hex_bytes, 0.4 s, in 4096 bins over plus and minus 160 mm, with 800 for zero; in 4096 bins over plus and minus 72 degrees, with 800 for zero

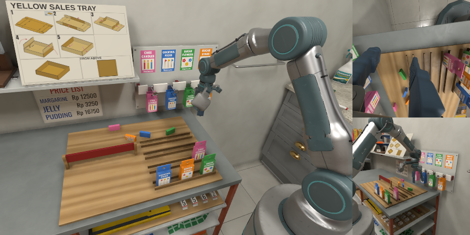R 163 539 833, -2 100 1, -6 1 -100, 68. Base. Camera 1507, 4 57 82, 100 -7 0

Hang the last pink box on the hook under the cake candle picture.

897A8982C8188504833E1800800800
